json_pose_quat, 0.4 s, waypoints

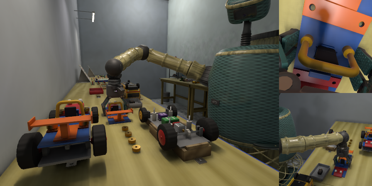R 724 -80 9, 0 0 -100, 99 10 0, 95. Camera 758 681 246, -21 -96 -18, -98 21 0
{"arm": {"position": [0.724, -0.080, 0.009], "rotation": [0.002, 0.670, 0.742, 0.001], "gripper": 0.095}}

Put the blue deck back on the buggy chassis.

{"arm": {"position": [0.717, -0.069, 0.130], "rotation": [0.002, 0.671, 0.742, 0.002], "gripper": 0.086}}
